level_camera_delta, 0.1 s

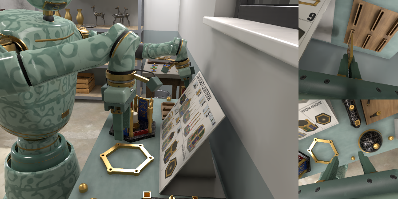R -59 294 516, 1 100 0, -18 0 -98, 52. L 192 369 1016, 30 95 1, -1 0 100, 4. Base. Camera 516, 1 38 93, 100 -3 0

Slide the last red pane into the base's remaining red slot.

R500500500 L470457492500491500496 B500500500
